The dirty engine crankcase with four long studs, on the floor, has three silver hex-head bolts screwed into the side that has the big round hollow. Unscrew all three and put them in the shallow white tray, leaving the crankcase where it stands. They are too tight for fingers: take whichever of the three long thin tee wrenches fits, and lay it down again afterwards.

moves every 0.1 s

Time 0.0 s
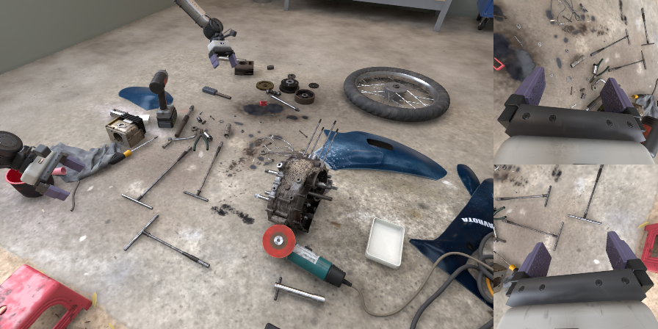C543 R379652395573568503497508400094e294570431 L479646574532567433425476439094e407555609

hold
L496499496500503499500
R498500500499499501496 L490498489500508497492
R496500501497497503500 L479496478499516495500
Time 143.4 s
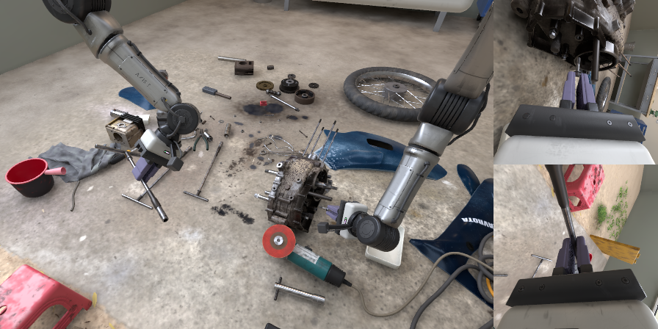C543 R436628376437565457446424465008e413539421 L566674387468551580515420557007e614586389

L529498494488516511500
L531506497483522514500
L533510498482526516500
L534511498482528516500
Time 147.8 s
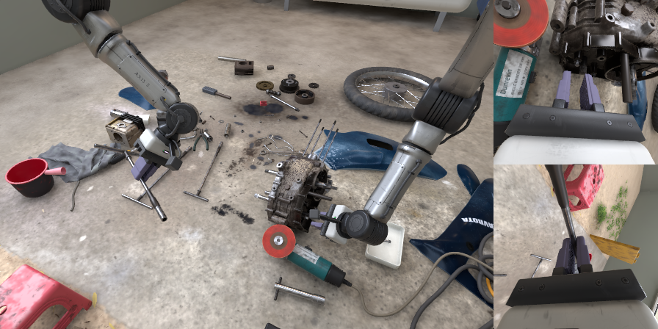C543 R435628376437565457446424465008e413539421 L556682383456567560542457579020e610586390

L498505504502498503500
L496509507503496507500
L495512508504495509500
L495513509505495509500
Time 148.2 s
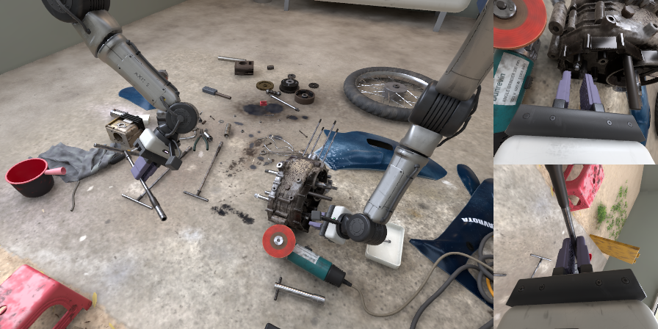C543 R435628376437565457446424465008e413539421 L554686386448561560542457580020e607587386

L494510508503497506500
L493506506501499502500
L496504504
L498502503
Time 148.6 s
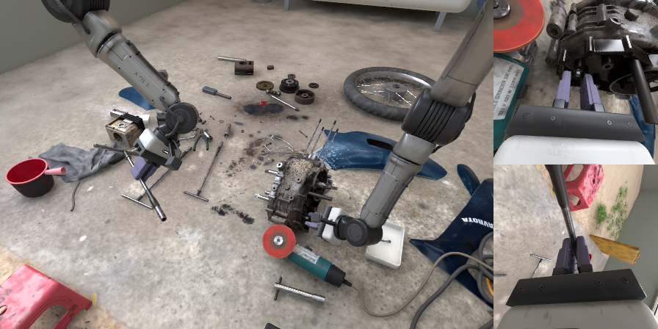C543 R435628376437565457446424465008e413539421 L552689388443556561542456579020e601587381

L500501501500500500500
hold
hold
L499500500500500500481
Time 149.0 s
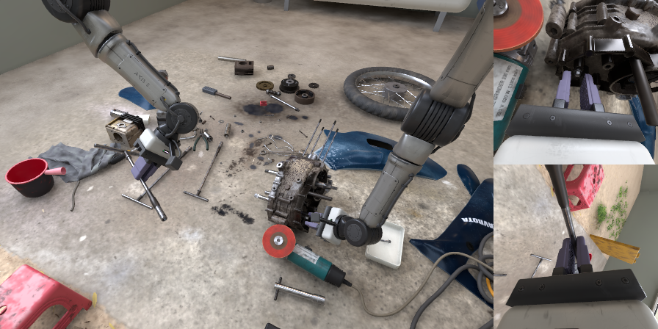C543 R435628376437565457446424465008e413539421 L552689389443556561542456579020e601587380

hold
hold
hold
hold
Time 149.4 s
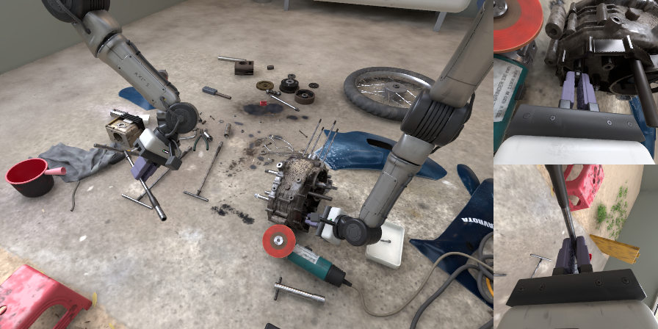C543 R435628376437565457446424465008e413539421 L552689389443556561542456579009e601587380

hold
hold
L500500500
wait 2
L503499498
L506498496
L510497493
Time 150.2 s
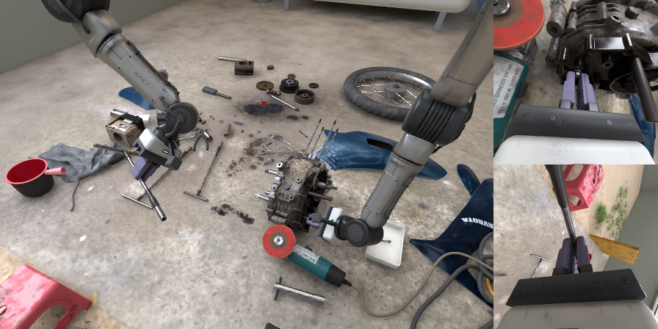C543 R435628376437565457446424465008e413539421 L553689388443556561542456579009e602587381

L513495491
L518492487
L522489485
L526486484498502501500
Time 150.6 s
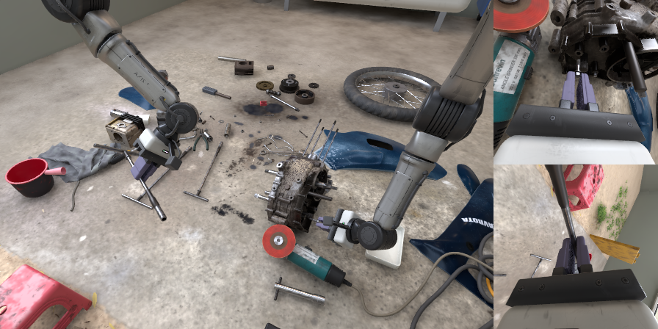C543 R435628376437565457446424465008e413539421 L559686384444556561542457580009e610587384

L529486486496506501500
L528492492491513502500
L526498499486521503500e526496501
L524502502484525504500
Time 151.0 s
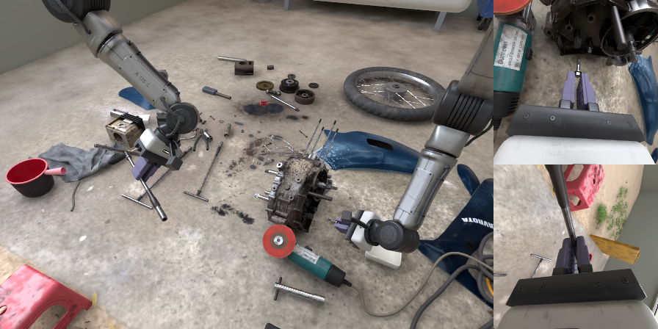C543 R436628376437565457446424465008e413539421 L572682379453563562558468575009e621585387

L524503503484527505500
L524504502484527505500
L525504500485528504500
L526505500487528504500
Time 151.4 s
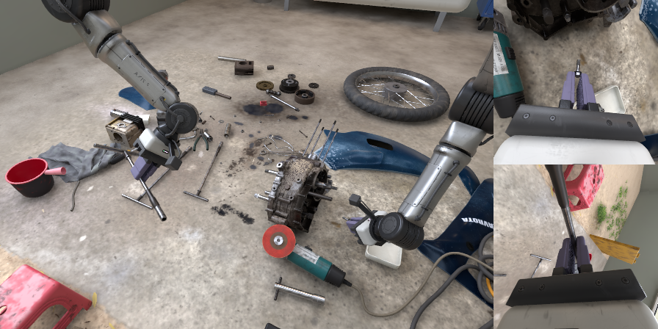C543 R435628376437565457446424465008e413539421 L583683380474575561585488551009e630583386

L526506499488529504500
L525507497488530504500
L524507496489530503500
L524508496491530503500
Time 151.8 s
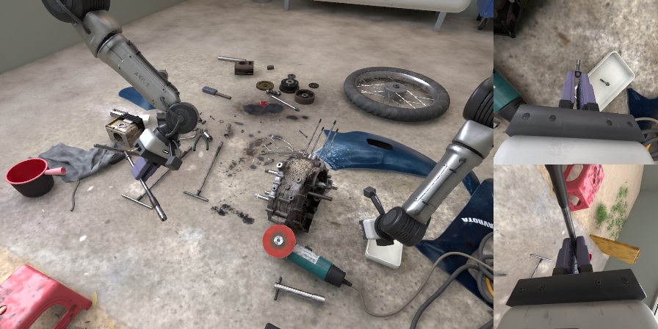C543 R435628376437565457446424465008e413539421 L594686379495584554599499511009e636582383

L525508496492531502500
L524509495493531502500
L523510494494530502500
L519514495495526501500
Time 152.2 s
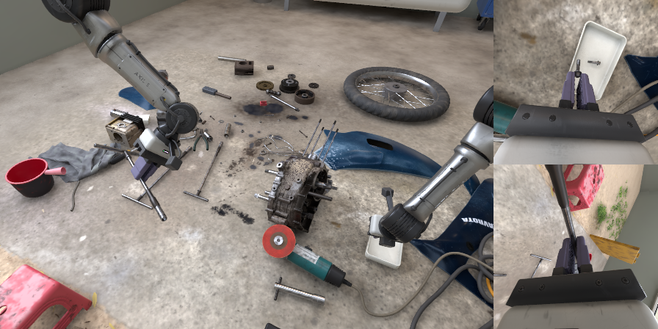C543 R435628376437565457446424465008e413539421 L604690377514589543594501466009e639582378

L514518496496519500500
L506519498498510500500
L501517499
L499510500500501500500
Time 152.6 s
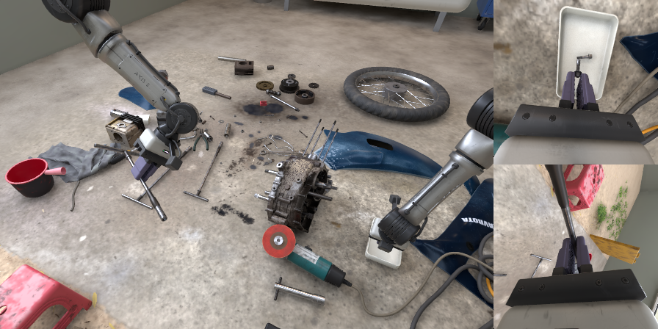C543 R435628376437565457446424465008e413539421 L608697376521591537587500450009e633584375

hold
hold
hold
hold
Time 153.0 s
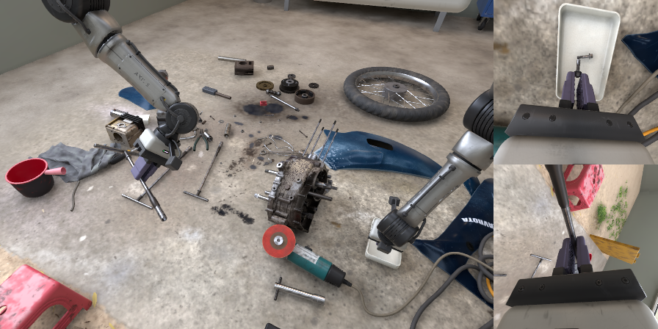C543 R435628376437565457446424465008e413539421 L608699376521591536586500449009e632584375

hold
L499505500
L499511500
L499514500
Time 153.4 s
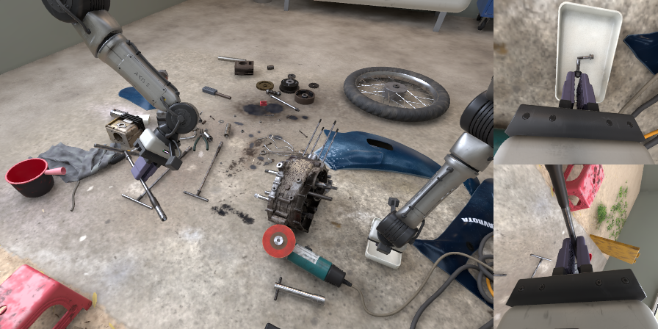C543 R435628376437565457446424465008e413539421 L608701376521591537586500449009e629585374

L499514499
L499512500
L499509499
L500505500
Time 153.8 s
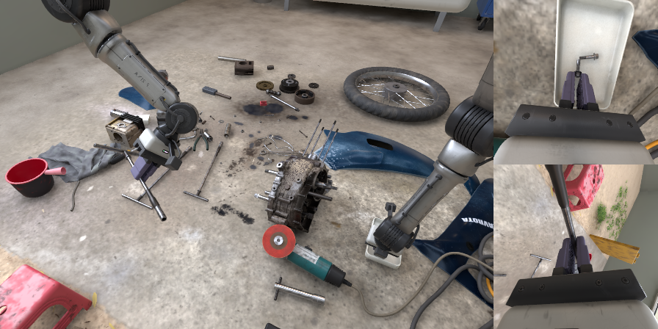C543 R435628376437565457446424465008e413539421 L608706376521591537586500449009e621587372

L500502500500500500513
hold
hold
hold
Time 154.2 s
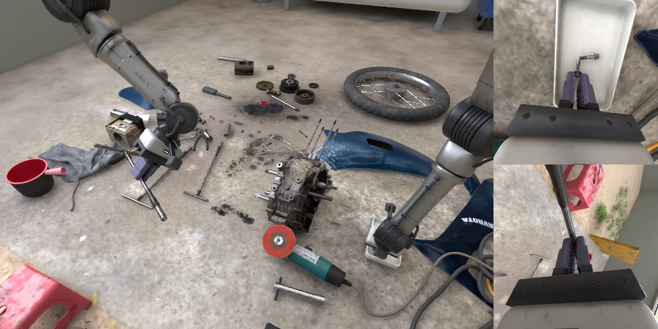C543 R435628376437565457446424465008e413539421 L608706376521591537586500449014e620587371

hold
hold
hold
hold
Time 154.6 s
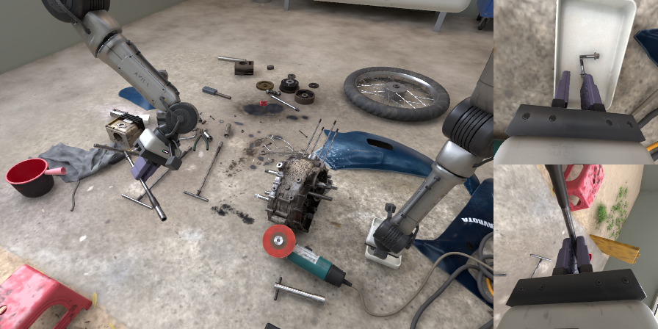C543 R435628376437565457446424465008e413539421 L608706376521591537586500449022e620587371

L500491500
L500481500500499500500
L500469502501497500500
L498463504502494500500
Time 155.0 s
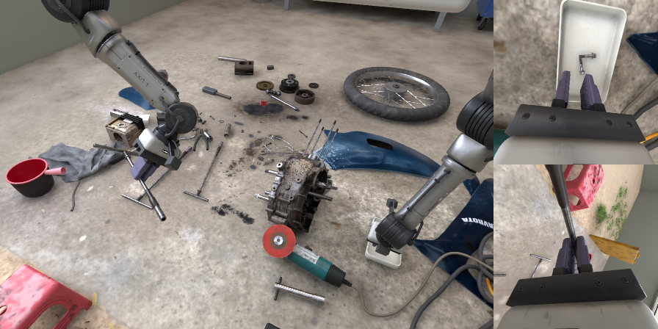C543 R435628376437565457446424465008e413539421 L607699376521590537587500451022e631584375

L491467509505485501500
L483478514508476501500e514494511
L476486516510470501500
L474490516511467500500
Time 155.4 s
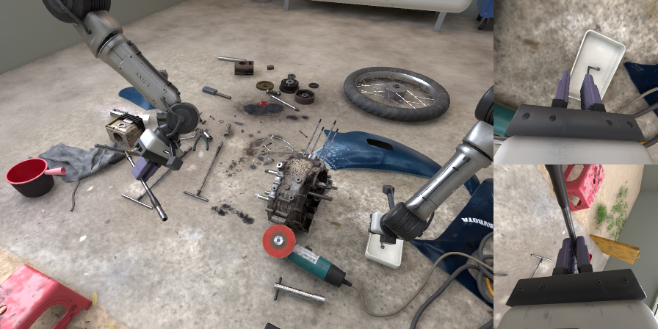C543 R436628376437565457446424465008e413539421 L602688381506586550598504480022e639581380

L475491515512466499500
L476493514512466498500
L476494511512466497500
L476496509512466497500
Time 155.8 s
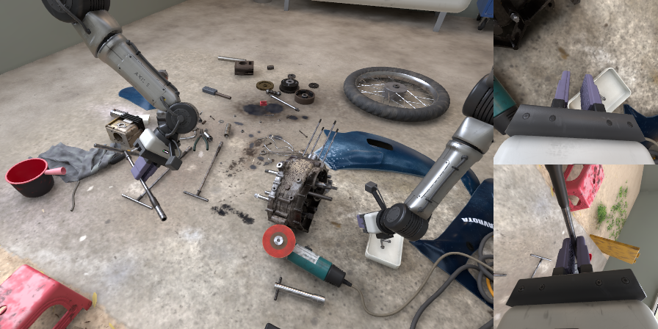C543 R435628376437565457446424465008e413539421 L593685386484578560597502524022e636582387

L475498506513466497500
L476500505514467496500
L476501504514468495500
L476503505514470495500
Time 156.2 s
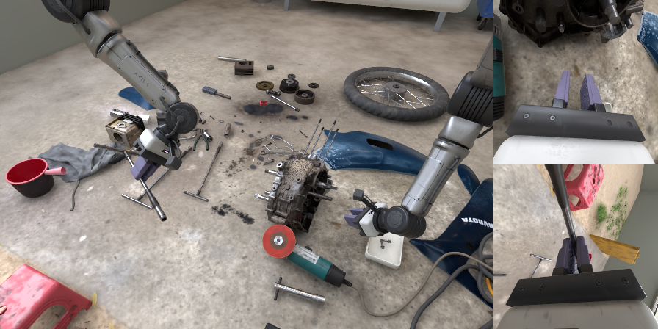C543 R435628376437565457446424465008e413539421 L581685389455567559569485570022e628583391

L473506510511477496500
L469509514506486498500
L471508515502493499500
L479506512
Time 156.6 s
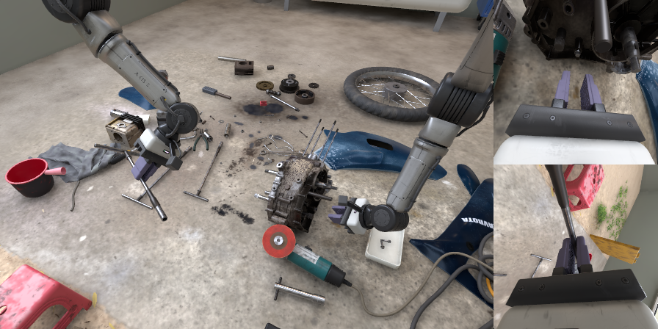C543 R435628376437565457446424465008e413539421 L570688394443562554550474583022e618584393

L490503508500500500500
hold
hold
L501500499
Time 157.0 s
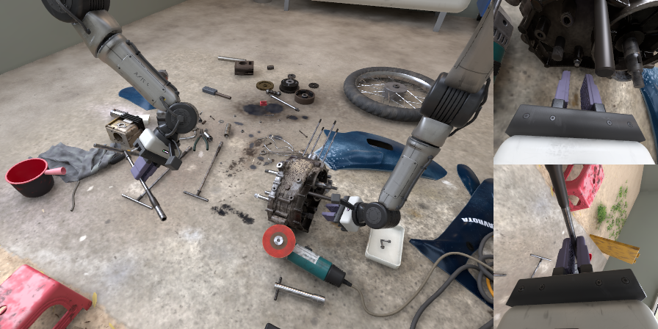C543 R435628376437565457446424465008e413539421 L567689396443562554550474583022e616585393

hold
hold
L498500500
hold
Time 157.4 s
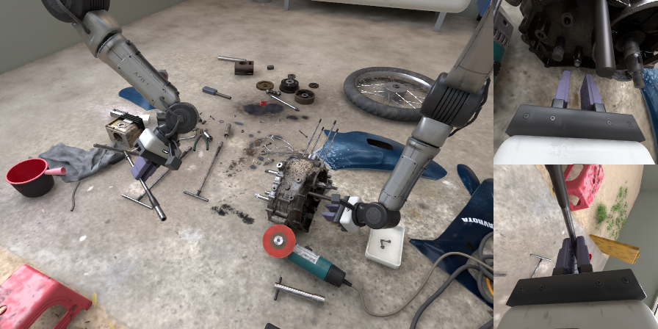C543 R435628376437565457446424465008e413539421 L567689396443562554550474583022e616585393

hold
L500500499
hold
hold
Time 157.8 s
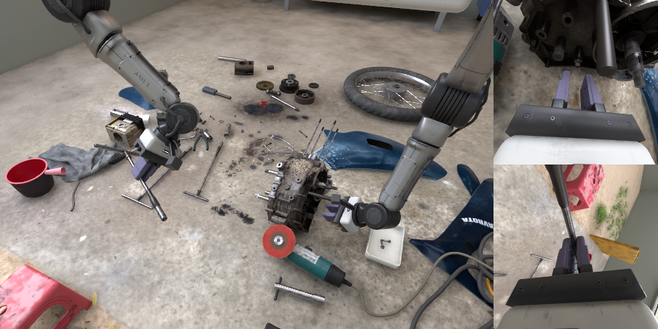C543 R435628376437565457446424465008e413539421 L567689396443562554550474583022e616585393

L496504503
L493507507
L490509508
L490510509
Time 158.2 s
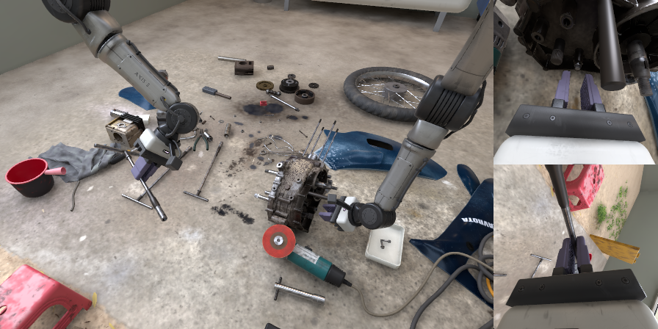C543 R435628376437565457446424465008e413539421 L565691398443562554550474583022e612585391

L492509507
L494506505
L497503502
L499502502
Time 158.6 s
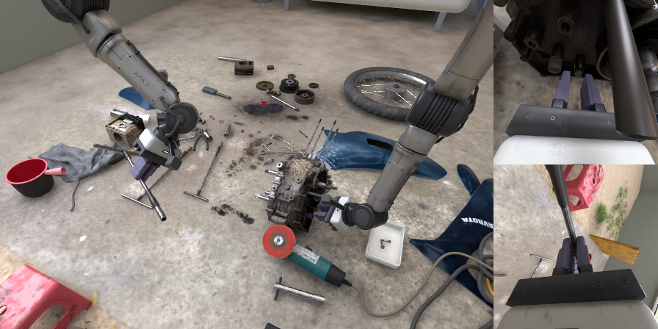C543 R435628376437565457446424465008e413539421 L562694400443562554550474583022e606586387

hold
hold
hold
L500500499500500500479
hold
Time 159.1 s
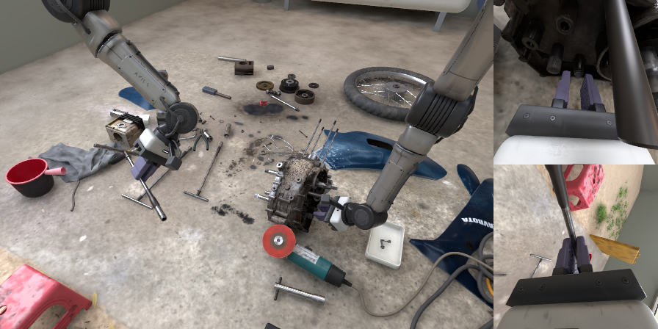C543 R435628376437565457446424465008e413539421 L562694401443562554550474583022e606587387

L500500500
hold
hold
hold
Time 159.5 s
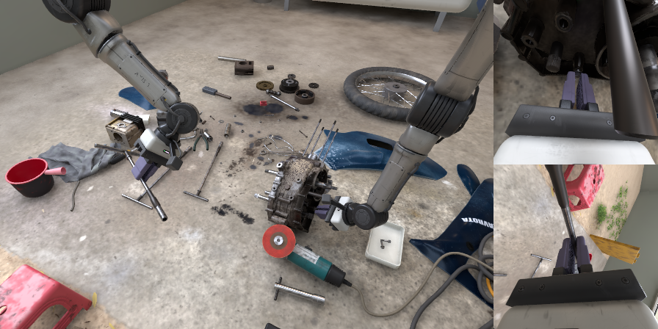C543 R436628376437565457446424465008e413539421 L562694401443562554550474583008e606587387

hold
hold
L502499498
L506498495
L510497492
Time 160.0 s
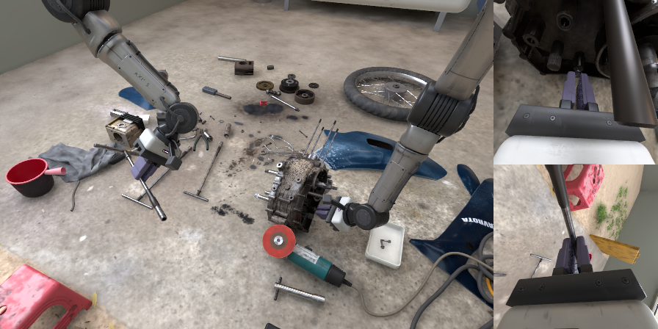C543 R435628376437565457446424465008e413539421 L563694400443562554550474583008e608586388

L514495489
L521490485
L526486482500501500500
L530485483497506501500
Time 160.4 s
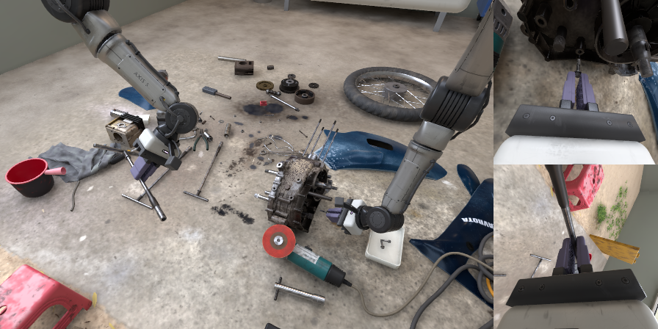C543 R435628376437565457446424465008e413539421 L570691395443562554550474583008e617585391

L531486484493512502500
L529491487488521502500e532494498
L527496490484529503500
L527500490483534504500
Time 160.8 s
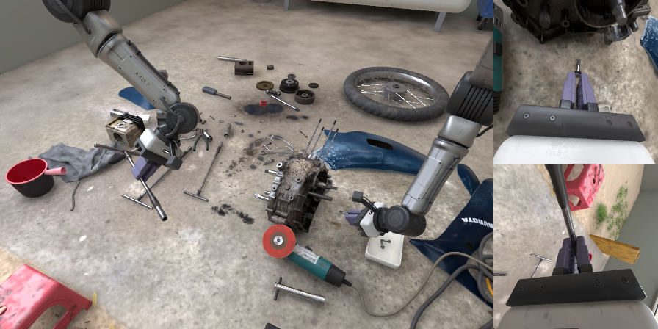C543 R435628376437565457446424465008e413539421 L584686388458570557573488568008e630582391

L528502489484535503500
L528503488486535503500
L528504487487534502500
L529505485488535502500
